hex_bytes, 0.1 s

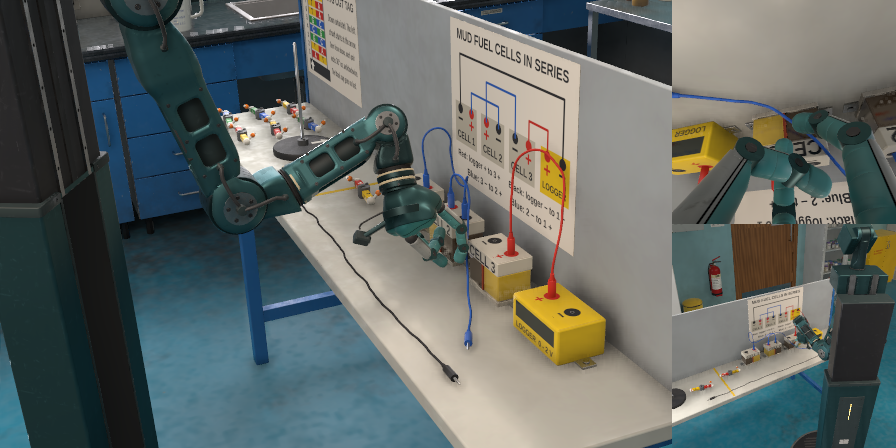R 135 674 1367, 50 86 10, 36 -31 88, 27, tips 0 30 107, 16 9 152, -16 9 152. Base. Camera 743, -3 40 92, 100 7 0

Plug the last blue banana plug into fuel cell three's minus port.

78973481C90E88B709D06800800800800800800800800800800800800
